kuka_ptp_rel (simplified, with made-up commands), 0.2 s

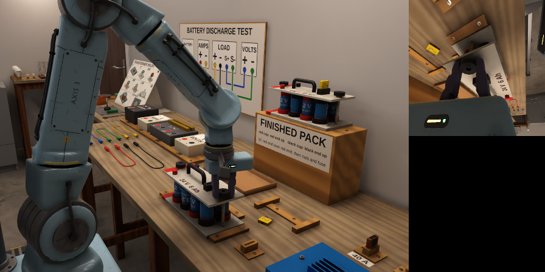R joints -12 9 -19 129 -9 49 -99, 401 -33 102, 0 0 -100, -97 25 0, 27. Torso joints 450. Camera -21 -648 467, 51 81 -29, 85 -53 0

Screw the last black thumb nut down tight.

PTP_REL {A1 -2.71, A2 0.49, A3 -2.28, A4 -0.45, A5 0.52, A6 0.16, A7 21.52}
GRIP(16.9)
